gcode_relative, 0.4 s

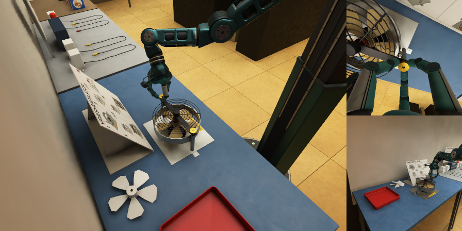R 583 35 133, 0 0 -100, 36 -93 0, 22, tips 0 -21 151, 16 9 152, -16 9 152. Base. Camera 546 717 717, -1 -69 -72, -100 5 -4

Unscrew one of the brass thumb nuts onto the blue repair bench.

G91 G1 X-0.1 Y-0.5 Z0.2 A0.1 B-0.2 C-44.6 S26.0
M100 (thumb) 0.0 -2.4 0.4
M100 (index) 1.4 1.2 0.3
M100 (middle) -1.3 1.7 0.6
